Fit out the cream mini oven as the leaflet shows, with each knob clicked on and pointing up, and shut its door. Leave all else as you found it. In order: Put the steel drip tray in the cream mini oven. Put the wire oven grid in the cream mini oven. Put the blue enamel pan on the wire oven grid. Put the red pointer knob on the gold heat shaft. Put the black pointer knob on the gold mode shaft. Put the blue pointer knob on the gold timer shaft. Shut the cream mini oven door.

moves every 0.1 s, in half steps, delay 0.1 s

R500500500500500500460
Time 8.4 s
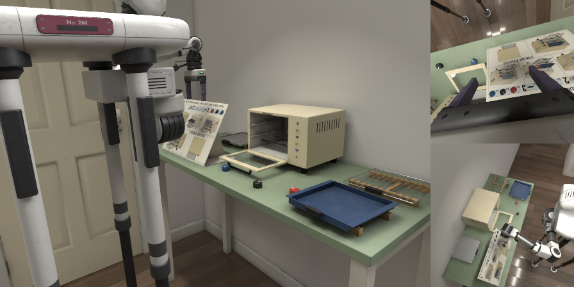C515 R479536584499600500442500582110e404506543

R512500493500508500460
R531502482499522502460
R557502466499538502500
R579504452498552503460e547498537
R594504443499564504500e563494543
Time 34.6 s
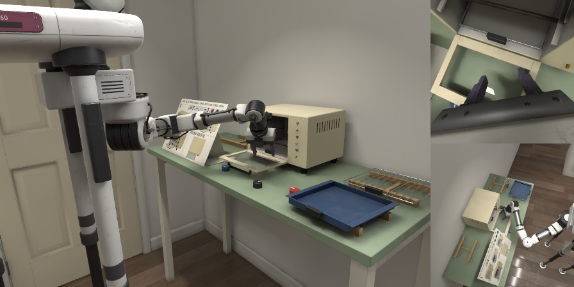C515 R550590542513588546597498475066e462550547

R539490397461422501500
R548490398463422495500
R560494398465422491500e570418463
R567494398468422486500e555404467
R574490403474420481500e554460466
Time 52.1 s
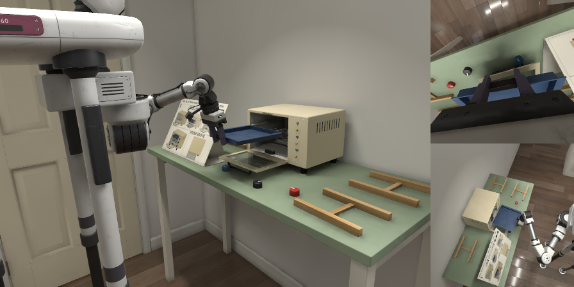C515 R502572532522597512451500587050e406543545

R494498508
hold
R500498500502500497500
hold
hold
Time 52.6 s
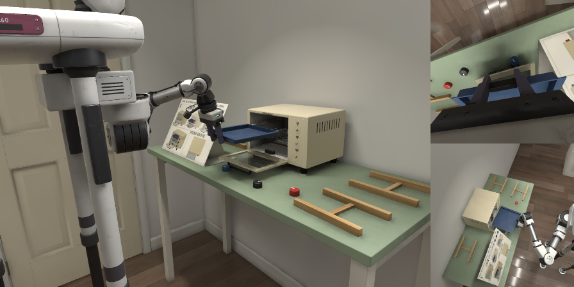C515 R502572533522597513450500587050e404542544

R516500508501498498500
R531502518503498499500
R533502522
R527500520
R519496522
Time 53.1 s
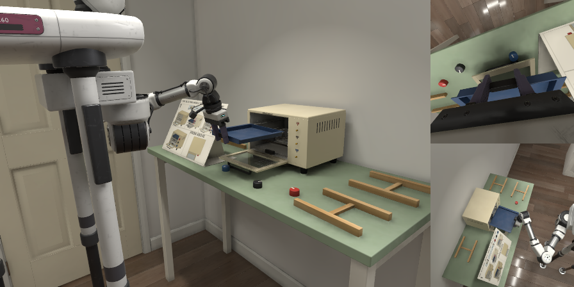C515 R508572537522597514450499586050e410541547

R515498524502498497500
R519500518502496497500
R528500509501494498500e524490507
R536502500500488500500e537484510
R541506496500486500500e548486510
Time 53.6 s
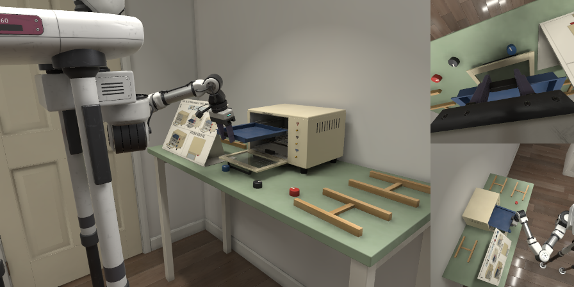C515 R514573540521597515446499584050e416540548

R545506508500490500500e544492510
R549504523501496498505e545498508
R560500540501498498500e552496508
R572500550e562490507
R576500555504500498500
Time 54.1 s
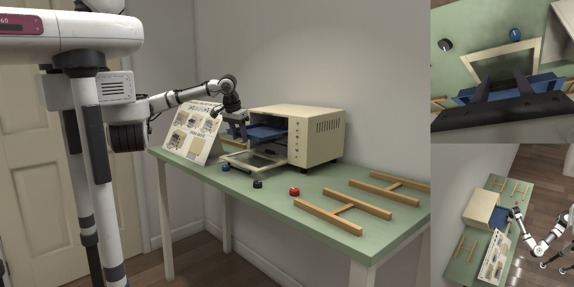C515 R529574547520597515442499581050e430538550

R575500554505500496500
R568500552510500488500
R563500546517500478510e519506500
R553498540524500468508
R546498535529500459500
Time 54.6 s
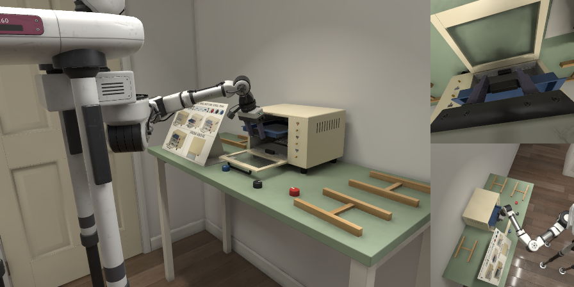C515 R547574559533591525442499581060e438540551

R543500533531500456500
R542498530530500458500
R540498526526500464500
R534496525520500473500e489532498
R529498522514500483500e498516499
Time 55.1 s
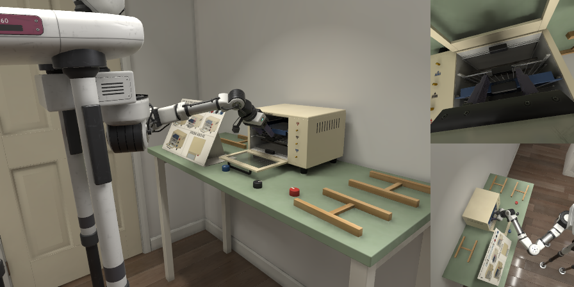C515 R557574567560567544441500581058e433551551

R522498517
R513500509
hold
hold
R486502493
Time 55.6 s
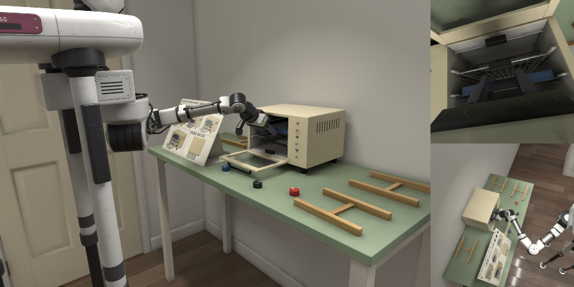C515 R560573569563564545442500582058e434551551

R469504475500502500506
R458510444498514503500
R460514419496528507500e448500495
R475522393495548511500e463494495
R493532373493562517500e479492498
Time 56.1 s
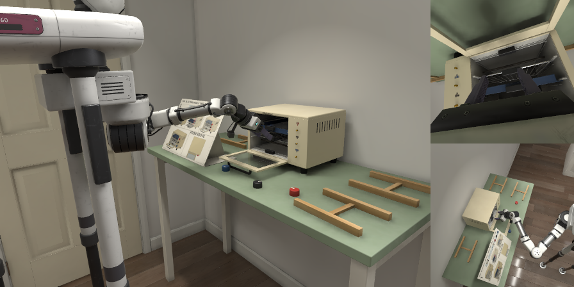C515 R551576553567567531459499591064e424553550

R507536363492570519500e506492502
R517536362494570520500
R522536366498570521500
R526536366501572520500
R528536370504572519500e592496503
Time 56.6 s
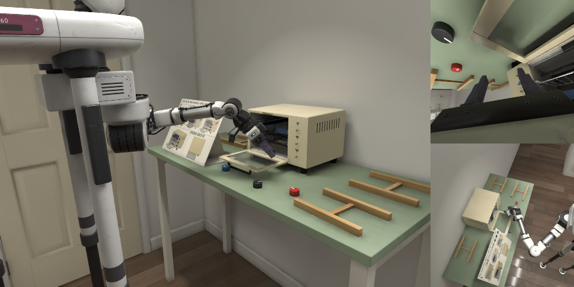C515 R555585518560579489520499598064e434552551

R528536375505570518500e602494498
R526534388506564516500e600490494
R522530404507558514500e597498487
R516522429508544510500e576502486
R510516449506532506500e550500490
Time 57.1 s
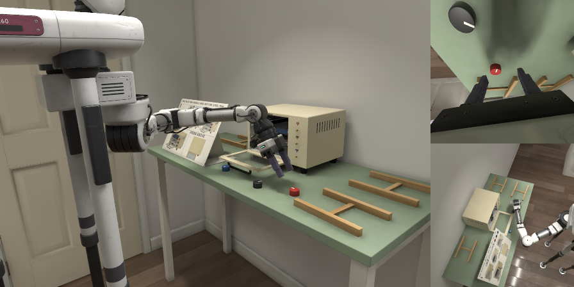C515 R560594490536588467568500573064e458551548

R505508474
hold
R500500500500500500500
hold
R501504498500500500490
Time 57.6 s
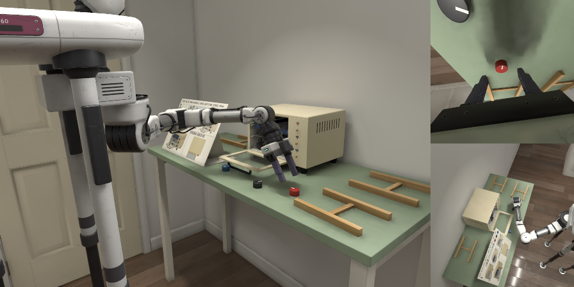C515 R561595487532588466573500568064e461550548

R506514492
R511528483500498500500
R515538481
R517540482500498500500
R513536484
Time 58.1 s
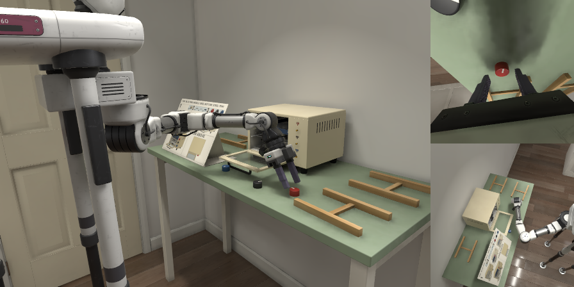C515 R564602483532588466573500569054e465554546

R510530488
R506516494
hold
R500500500
R500500500500500500460
R500500500500500500460
R500500500500500500460
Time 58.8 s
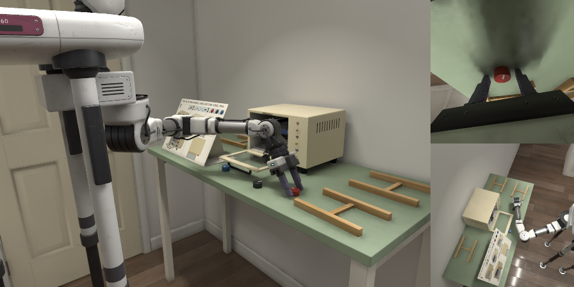C515 R565606482532588466572500569054e466556545

hold
R500500500500500500460
hold
hold
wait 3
R500476500e504478501
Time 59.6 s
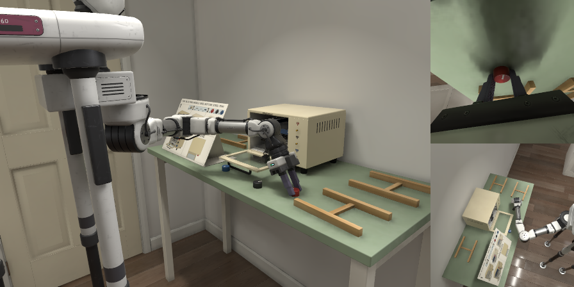C515 R565606482533588466572500569032e466556545

R501450503505506503500
R497440512522522507500
R493448524540540512500
R494458534552550513500
R497462541558550510500e546408473
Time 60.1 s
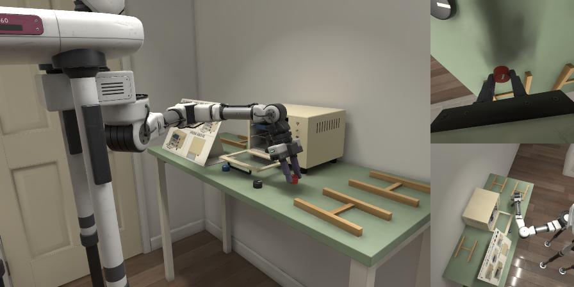C515 R564593486520596483587490548032e474540543

R498466547562550505500e534414474
R501466549560550499500e520422477
R505466554559548494500
R510464557561548488500
R511462560560548482500
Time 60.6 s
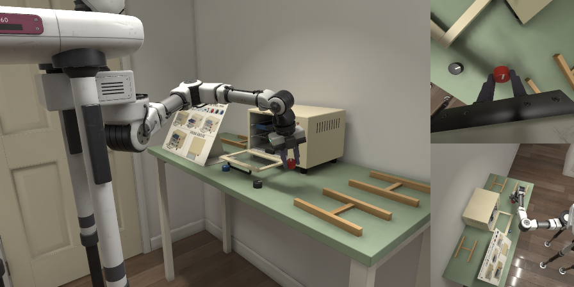C515 R565584500526593527597474495032e478521538

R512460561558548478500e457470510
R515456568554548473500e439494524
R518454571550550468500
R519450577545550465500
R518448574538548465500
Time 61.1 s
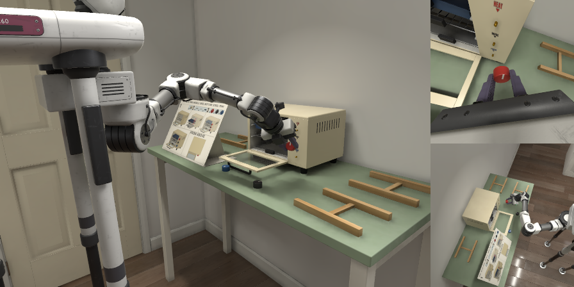C515 R570573518564563545574467442032e461517543

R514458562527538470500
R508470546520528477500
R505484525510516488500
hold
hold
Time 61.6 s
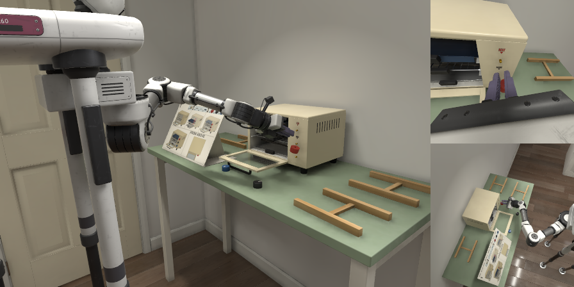C515 R572566527582544537553466422000e446520547

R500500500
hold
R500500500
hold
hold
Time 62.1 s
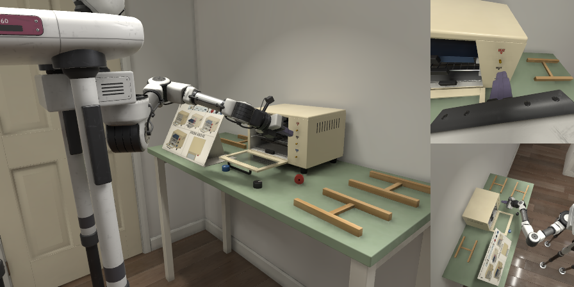C515 R572566527582544537553466423000e446520547

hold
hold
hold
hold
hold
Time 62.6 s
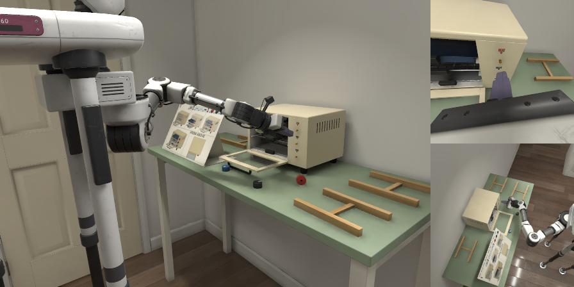C515 R572566527582544537553466423000e446520547

R497506498497486505540
R494514494492468512540
R492520490486448517540
R489526488481434521540
R487528484477424521540
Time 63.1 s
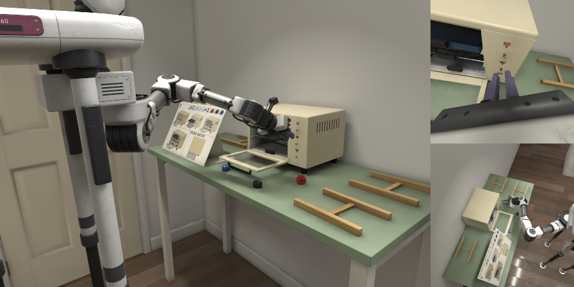C515 R571570526560557556579467448028e462518543

R487530480473420518532e620510457
R487530477474418514500e608520456
R486528474472416510500e597524454
R489526473471416505500e579508454
R492524473473418501500e565492452
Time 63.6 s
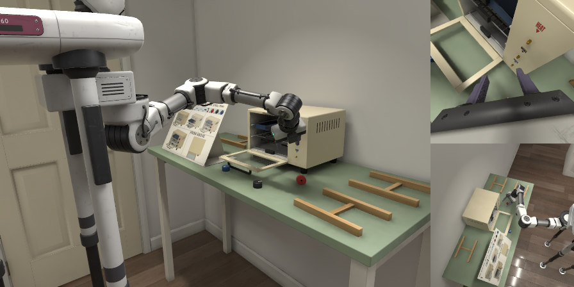C515 R567577520506577564594474523060e488522532

R494522472473418497500e551482455
R497522472474418492500e539494466
R499520473476416489500e529498474
R503520473480416487500e521506483
R508518474483418482500e509516497
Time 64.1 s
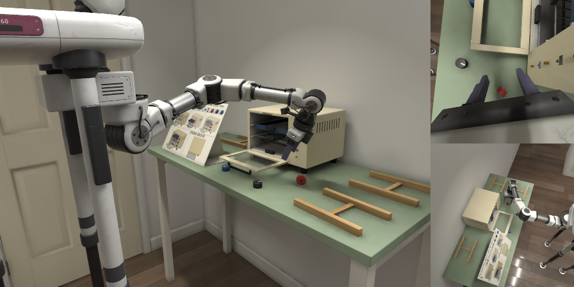C515 R567583513473589536549481585060e498520523

R509518475486418481500e500524507
R510518478487418480500e493524514
R513516480491416477500e486514517
R514516483495416478500
R515512484498416477500
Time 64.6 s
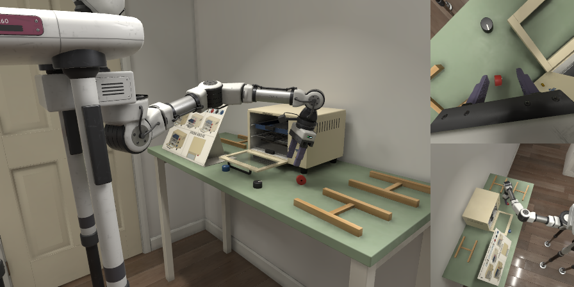C515 R569587507476597506474488596060e496525527

R517512485503416478500
R518512488505416477500
R518510490510416478500
R516508494510418481500
R515508495513422484500e492484502
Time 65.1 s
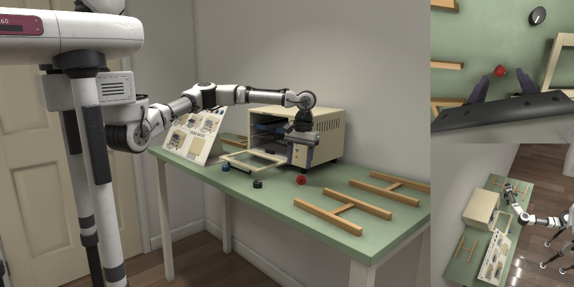C515 R574590504494600500414495551060e491526531

R514508497513430487500e499478494
R509504497512446489500
R506502499509462494500
R502502501505480496500
hold
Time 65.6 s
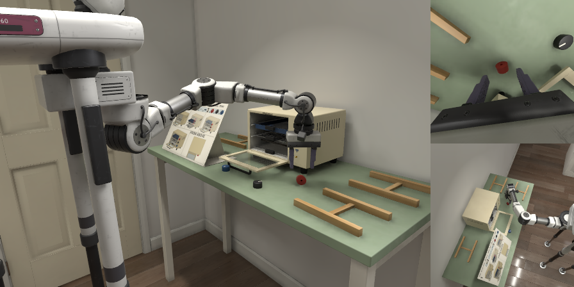C515 R576592504501600509400500509060e491522530

R502500501500500500500
hold
R500500500
R499504502
R499520502
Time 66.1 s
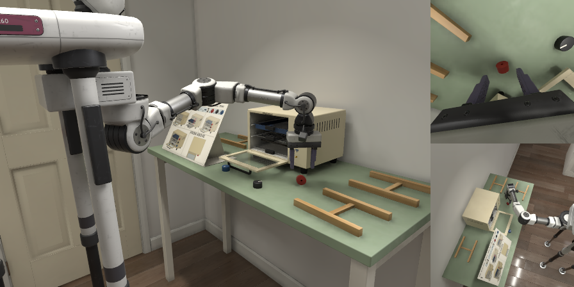C515 R576592504501600509400500509060e491523530

R499538504500500500492
R499548504
R498548506e506520502
R499542504
R501534503
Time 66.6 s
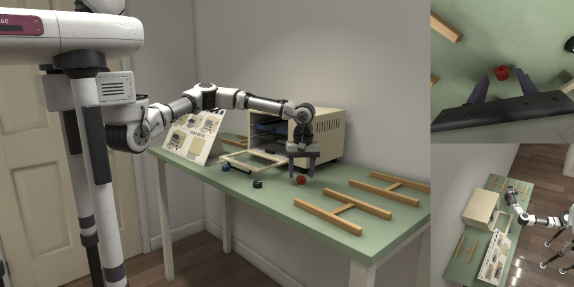C515 R576603505501600509400500509060e492528531

R501520503
hold
R500500500
R500500500500500500460
R500502500500500500460
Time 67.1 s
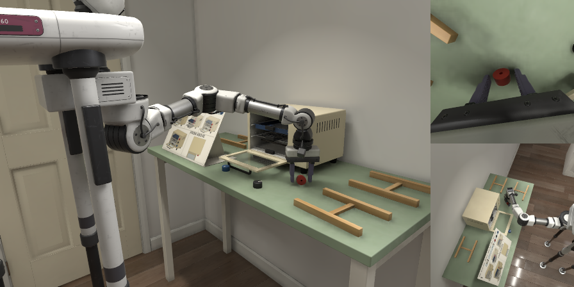C515 R576605505501600509400500509038e492529531

R500500500500500500462
hold
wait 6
R498486499500510500500
R497474498500524500500
R494478498500546500500e492488504
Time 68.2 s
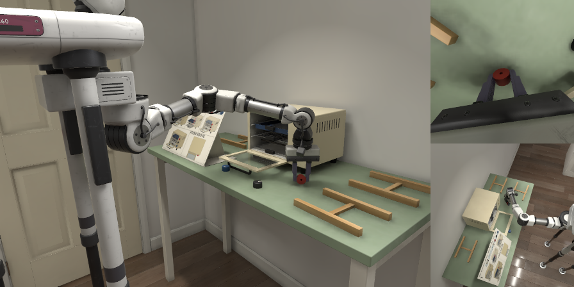C515 R576603505502600508402500517033e491528532

R493490496500568500500e487494508
R492496494500584500500e485502512
R490496493500592500500e480508516
R489498495500594500500e480510516
R490498493500596500500e481510514
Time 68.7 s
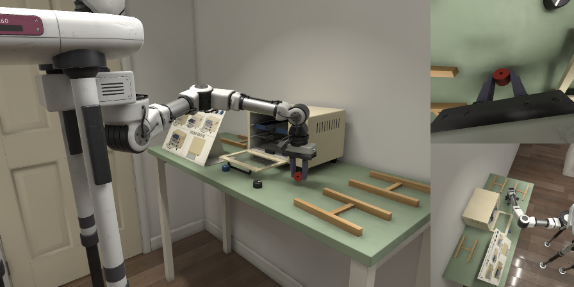C515 R573601504507600505439500579033e486529535

R490500493500596500500e481514514
R488500492500596500500e485514512
R489500495500594500500e485516512
R490500493500594500500e486514510
R490500493500594500500e490514508
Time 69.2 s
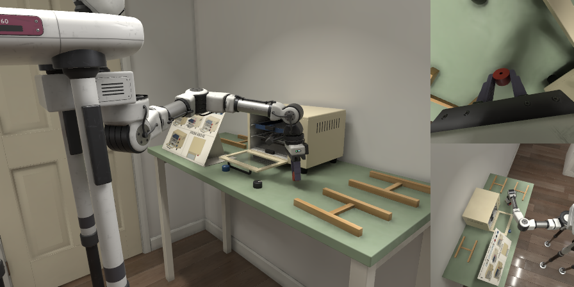C515 R571601502508600498520500598033e482532538

R490500493500596500500e494516506
R490500493500596500500e498516503
R487502494500596500500e498516503
R488504492500596500500e499512502
R488508492500594500500e503512499
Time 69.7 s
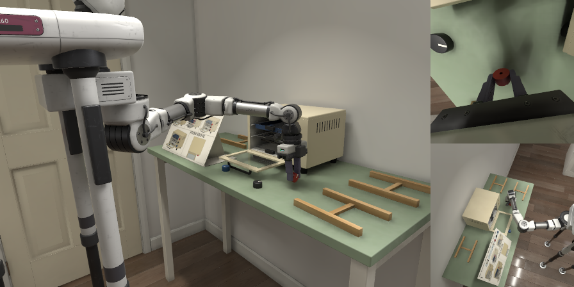C515 R568601501504600492588500548033e481536539

R490510493500590500500e503516499
R491510496500582500500e503514499
R492508497500564500500e503512499
R495506497500546500500e507506497
R498510499500526500500
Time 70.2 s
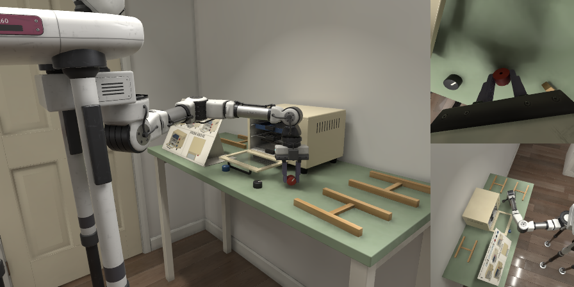C515 R565603499498600491599500485033e482539539

R500516500500512500518
R500512500
hold
hold
hold
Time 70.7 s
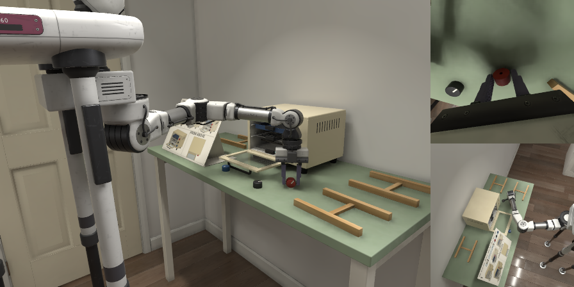C515 R565605499498600491598501479051e483540539

hold
R499500502503500499500
R499498502518500495500
R500496500536500493500
R499494497553502489500
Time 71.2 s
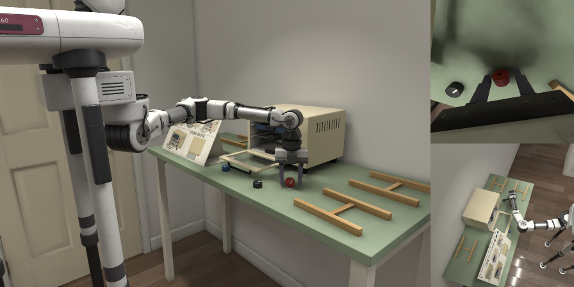C515 R565605500501600504598500479051e484537538

R501494498563500489500e545436460
R500496500568500487500
R500498500571500487500
R500502500571500487500
R500504500565500488500
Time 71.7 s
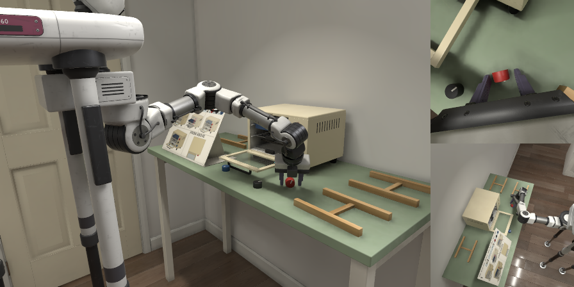C515 R565605500512579560598500479051e498525524

R500504500554500490500
R500502500539500492500
R500502500522500495500
hold
hold
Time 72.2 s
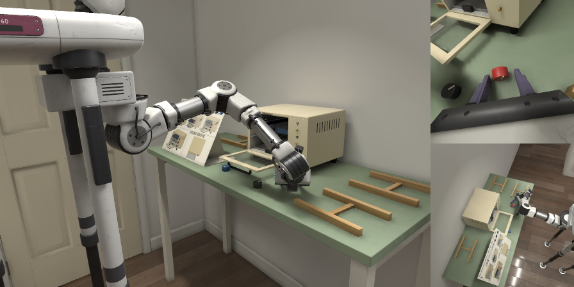C515 R565605500517557580598500479051e507526514

hold
R497500501500498500500
R494502501503494499460
R497502501503496499460
R500502500500498500460
R499500502500500500460
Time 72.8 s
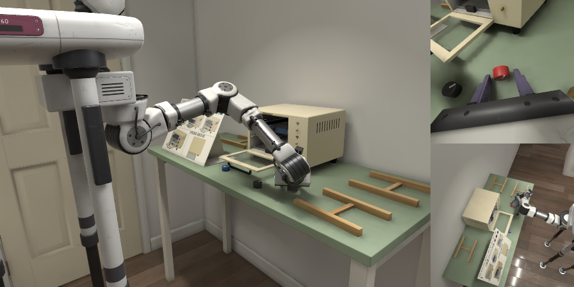C515 R565605500515556581598500482034e508527514

R499500502500500500466
R500500500
Re502496497
hold
hold
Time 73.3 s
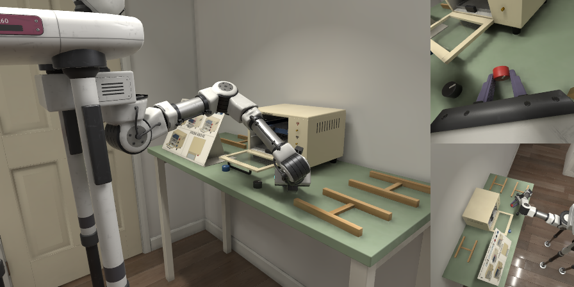C515 R565605500515556582598500482032e508526514

hold
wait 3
R500478500
R501454503500502500500
R506432516496516495500e460442524
R512422532492532490500e429428546
